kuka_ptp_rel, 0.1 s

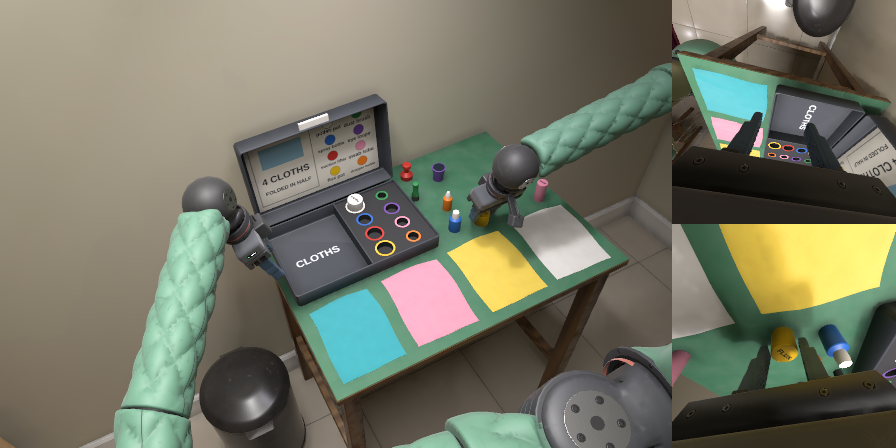R joints 99 26 -101 122 72 -79 92, 640 56 34, 34 5 -94, -13 99 0, 40. L joints 103 91 -92 114 112 -90 -58, 579 553 155, 4 -34 -94, 99 12 0, 59. Torso joints 464. Camera -104 559 959, 66 -14 -73, -30 -95 -9

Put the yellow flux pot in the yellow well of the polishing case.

R: PTP_REL {A1 0.02, A2 -0.03, A3 0.02, A4 -0.05, A5 0.09, A6 -0.06, A7 -0.07}
R: GRIP(36.0)
